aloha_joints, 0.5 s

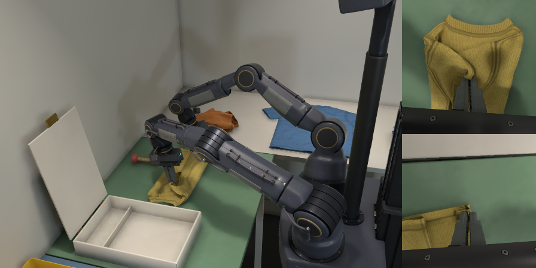R joints 5 60 -5 55 -18 89 -91, 537 -291 32, -44 0 -90, -90 -1 44, 3. L joints -21 79 14 33 -27 87 -57, 590 -61 41, -17 -1 -99, 99 0 -17, 2. Torso joints 473. Base. Camera 67 1131 984, 28 -82 -50, -95 -30 -3
[-0.362, 1.384, 0.240, 0.584, -0.468, 1.510, -0.993, 0.02, 0.095, 1.047, -0.094, 0.952, -0.308, 1.560, -1.588, 0.03, 0.473, 0.000, 0.000, 0.000]

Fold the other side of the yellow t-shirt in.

[-0.364, 1.411, 0.239, 0.532, -0.467, 1.536, -1.008, 0.00, 0.096, 1.040, -0.093, 0.966, -0.309, 1.539, -1.586, 0.05, 0.473, 0.000, 0.000, 0.000]
